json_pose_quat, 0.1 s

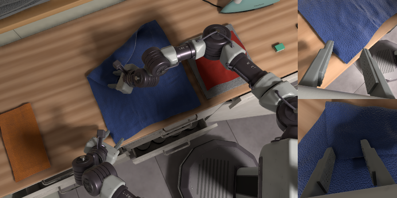R 679 -354 15, 66 -14 -74, -21 -98 0, 49. L 625 -113 55, -23 -59 -77, -93 36 0, 51. Camera 479 5 1097, 3 -26 -96, -99 -13 0
{"right": {"position": [0.679, -0.354, 0.015], "rotation": [0.038, 0.927, -0.099, 0.360], "gripper": 0.049}, "left": {"position": [0.625, -0.113, 0.055], "rotation": [0.278, 0.534, -0.775, 0.192], "gripper": 0.051}}

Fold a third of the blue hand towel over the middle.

{"right": {"position": [0.679, -0.354, 0.012], "rotation": [0.037, 0.927, -0.099, 0.359], "gripper": 0.039}, "left": {"position": [0.625, -0.114, 0.055]}}
